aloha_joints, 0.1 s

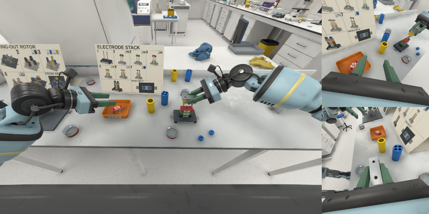R joints 104 50 -88 93 -48 53 -64, 533 -132 148, 1 81 -58, 100 -1 0, 29. L joints 48 53 -16 128 -110 65 0, 497 218 180, 57 -59 -57, -72 -70 0, 48. Torso joints 440. Base. Head 0 49. Camera 174 0 499, 66 0 -75, 0 -100 0
[0.846, 0.929, -0.274, 2.231, -1.919, 1.138, 0.001, 0.43, 1.824, 0.877, -1.530, 1.628, -0.843, 0.931, -1.118, 0.26, 0.440, 0.000, 0.000, 0.000, 0.000, 0.849]

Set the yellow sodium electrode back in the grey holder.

[0.844, 0.929, -0.273, 2.230, -1.917, 1.137, 0.000, 0.43, 1.810, 0.877, -1.532, 1.629, -0.850, 0.916, -1.121, 0.00, 0.440, 0.000, 0.000, 0.000, 0.000, 0.849]
